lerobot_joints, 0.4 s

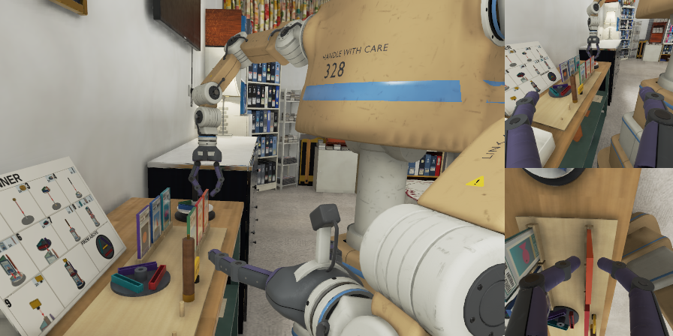R joints 30 98 -78 112 -40 -6 -45, 169 -524 940, 5 7 -100, -82 57 0, 21, tips 0 -19 146, 0 19 146. L joints 61 25 -102 38 -39 88 106, 381 135 1040, -26 -96 -7, -97 26 1, 126, tips 0 75 146, 0 -74 147. Torso joints 665. Base. Camera 632 474 1223, -53 -83 -18, -85 53 3
{"right_j1.pos": 30.4, "right_j2.pos": 98.0, "right_j3.pos": -77.7, "right_j4.pos": 112.0, "right_j5.pos": -39.6, "right_j6.pos": -5.8, "right_j7.pos": -44.8, "right_grip.pos": 17, "right_thumb_x.pos": 0.0, "right_thumb_y.pos": -19.3, "right_thumb_z.pos": 146.2, "right_index_x.pos": 0.0, "right_index_y.pos": 18.8, "right_index_z.pos": 146.5, "left_j1.pos": 61.0, "left_j2.pos": 25.3, "left_j3.pos": -101.6, "left_j4.pos": 37.9, "left_j5.pos": -39.4, "left_j6.pos": 87.5, "left_j7.pos": 105.9, "left_grip.pos": 100, "left_thumb_x.pos": 0.0, "left_thumb_y.pos": 74.6, "left_thumb_z.pos": 146.0, "left_index_x.pos": 0.0, "left_index_y.pos": -74.1, "left_index_z.pos": 146.5, "t1.pos": 665.0, "forward.pos": 0.0, "left.pos": 0.0, "turn_left.pos": 0.0}

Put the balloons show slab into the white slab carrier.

{"right_j1.pos": 30.4, "right_j2.pos": 98.0, "right_j3.pos": -77.7, "right_j4.pos": 112.0, "right_j5.pos": -39.6, "right_j6.pos": -5.8, "right_j7.pos": -44.8, "right_grip.pos": 5, "right_thumb_x.pos": 0.0, "right_thumb_y.pos": -10.8, "right_thumb_z.pos": 146.2, "right_index_x.pos": 0.0, "right_index_y.pos": 9.6, "right_index_z.pos": 146.8, "left_j1.pos": 61.0, "left_j2.pos": 25.3, "left_j3.pos": -101.6, "left_j4.pos": 37.9, "left_j5.pos": -39.4, "left_j6.pos": 87.5, "left_j7.pos": 105.9, "left_grip.pos": 100, "left_thumb_x.pos": 0.0, "left_thumb_y.pos": 74.6, "left_thumb_z.pos": 146.0, "left_index_x.pos": 0.0, "left_index_y.pos": -74.1, "left_index_z.pos": 146.5, "t1.pos": 665.0, "forward.pos": 0.1, "left.pos": 0.0, "turn_left.pos": 0.0}
